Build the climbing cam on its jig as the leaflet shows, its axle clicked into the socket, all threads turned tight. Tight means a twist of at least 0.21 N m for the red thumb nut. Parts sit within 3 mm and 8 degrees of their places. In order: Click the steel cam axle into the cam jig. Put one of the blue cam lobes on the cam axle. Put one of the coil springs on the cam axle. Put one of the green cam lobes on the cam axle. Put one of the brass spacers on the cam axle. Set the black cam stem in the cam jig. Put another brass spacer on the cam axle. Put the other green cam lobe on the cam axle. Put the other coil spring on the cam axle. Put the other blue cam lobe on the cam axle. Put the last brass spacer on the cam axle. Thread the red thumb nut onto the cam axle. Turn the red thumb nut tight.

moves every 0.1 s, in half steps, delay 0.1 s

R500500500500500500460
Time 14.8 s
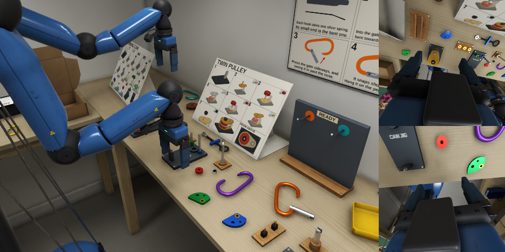C530 R481641442500600500563500422094e410607413 L471599548500600500563500422094e400566520

R504498501502500494460
R511496506506500485460 L500498500
R532490516505502487460
R563482532504504495460
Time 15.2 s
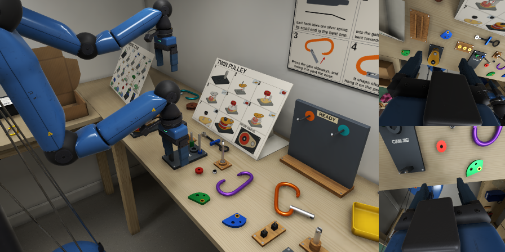C530 R483641443506600502562498422065e408607413 L471599548500600500563500422094e400566520

R585478542500506504468
R592480545495506513500
R594478546495506513500
R592476545498506506500
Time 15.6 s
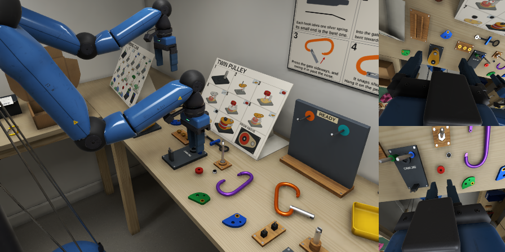C530 R501637452501600501559500419026e426602420 L471599548500600500563500422094e400566520

R581476541500506500500
R565478533501504498500
R545484521
R529490513501502498500
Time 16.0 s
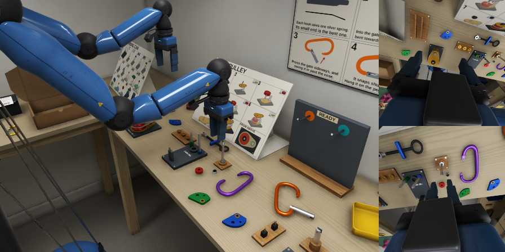C530 R517633459499600500556500417026e445591429 L471599548500600500563500422094e400566520

R518496509
R509498503
R504498501
hold
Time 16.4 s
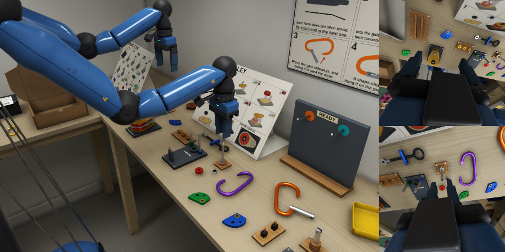C530 R521631462500600500556500417026e449587430 L471599548500600500563500422094e400566520

hold
hold
hold
R500502500
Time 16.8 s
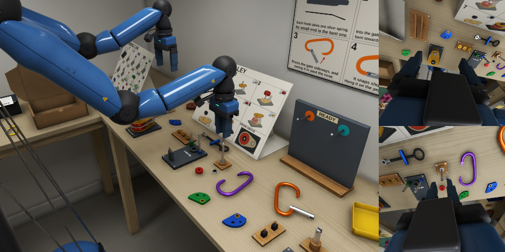C530 R521631462500600500556500417026e449587430 L471599548500600500563500422094e400566520

R500514500
R500528500
R500538500
R498542499
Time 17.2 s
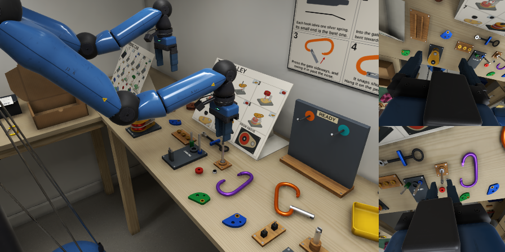C530 R522636462500600500556500417026e449587430 L471599548500600500563500422094e400566520

R498540499
R500534500
R500524500
R500514500
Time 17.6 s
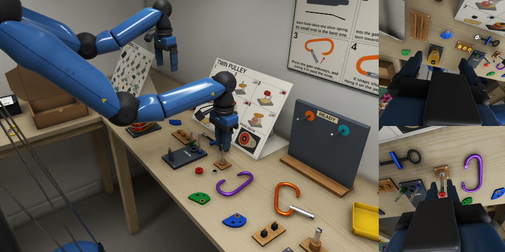C530 R522644462500600500556500417026e448588430 L471599548500600500563500422094e400566520

R498508499
R498506499
hold
hold
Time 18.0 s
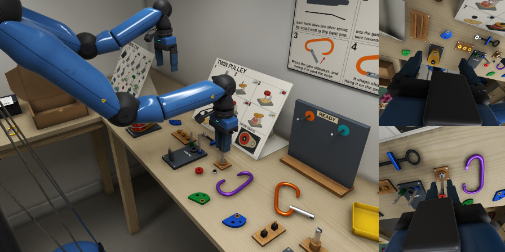C530 R521646462500600500556500417026e448588430 L471599548500600500563500422094e400566520

R500498500500500500474
hold
hold
hold
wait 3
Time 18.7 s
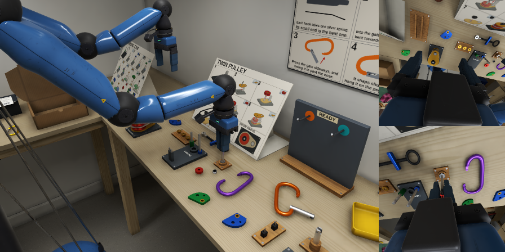C530 R521646462500600500556500417013e448588430 L471599548500600500563500422094e400566520

hold
R500496500
R500484500
R500466500
R498444499
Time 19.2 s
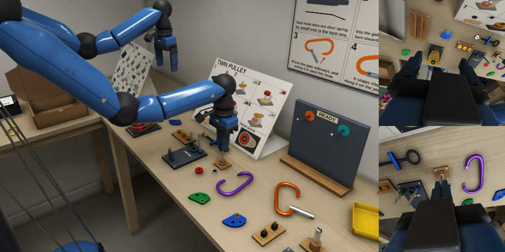C530 R522645462500600500556500417006e448588430 L471599548500600500563500422094e400566520

R497426501501500498500
R491414507503500493500
R479412516505500487500
R456436533508500484500
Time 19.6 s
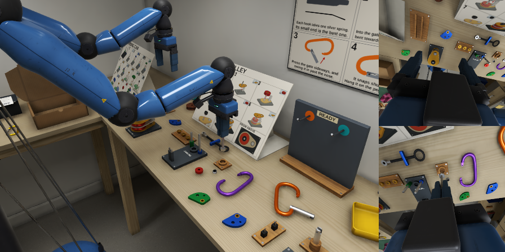C530 R521629462503600501556499417006e447588430 L471599548500600500563500422094e400566520

R434464550511500483500
R421486558511500487500
R419498562509500493500
R428516556504500500500
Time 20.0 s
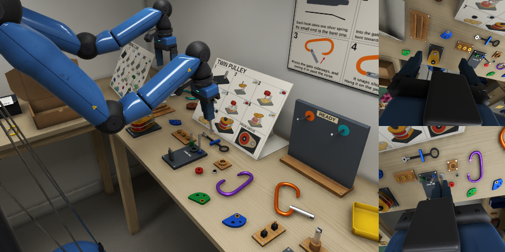C530 R508620472515598508555499417006e436595431 L471599548500600500563500422094e400566520

R442534547500500506500
R467560526492500516500
R490578509485498524500
R499568502486500520500
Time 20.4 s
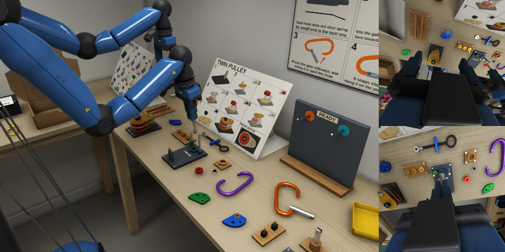C530 R496627482511599507555500417006e430598433 L470599548500600500563500422094e400566520

R500546500491500512500
R498528499
R498516499
R499510497
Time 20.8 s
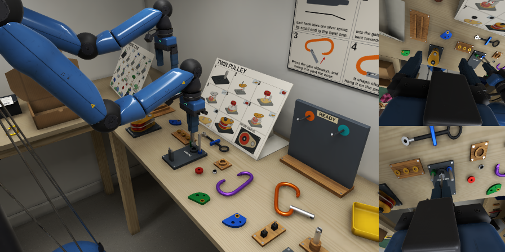C530 R496639482500600500556500417006e433595435 L471599548500600500563500422094e400566520

R500506500
hold
R500500500
hold
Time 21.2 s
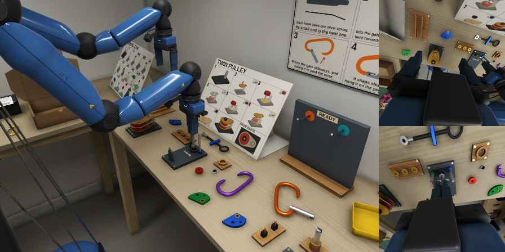C530 R496641482500600500556500417006e432596435 L471599548500600500563500422094e400566520

hold
hold
hold
hold
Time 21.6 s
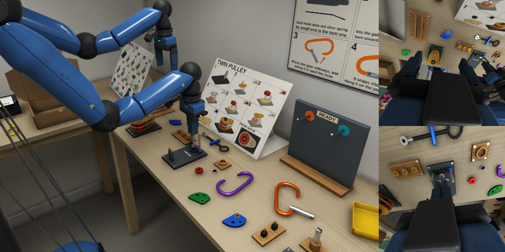C530 R496641482500600500556500417006e432596435 L471599548500600500563500422094e400566520

R500502500
R500506500
R498508499500502500500
R498510499
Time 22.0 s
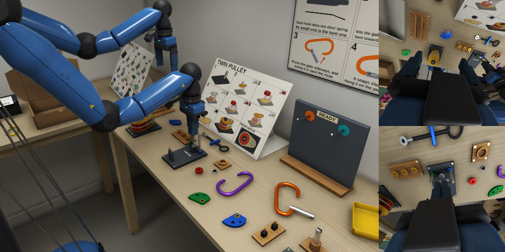C530 R496642482500600500556500417006e432596435 L471599548500600500563500422094e400566520

R498510499
R500508500
R500510500
R500510500
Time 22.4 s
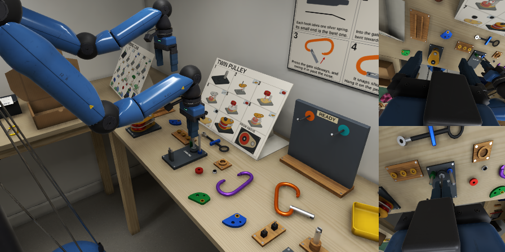C530 R496644482500600500555500416006e432596435 L471599548500600500563500422094e400566520

R498508499
R498512499
R500518500
R500522500
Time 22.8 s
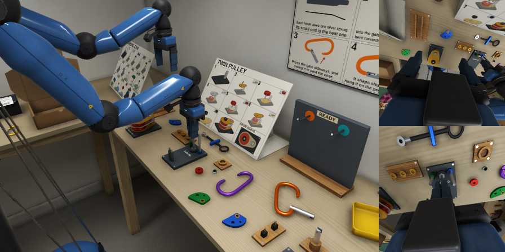C530 R496645482501600500555500416006e432596435 L470599548500600500563500422094e400566520

R498522499
hold
hold
R498514499
R498506499
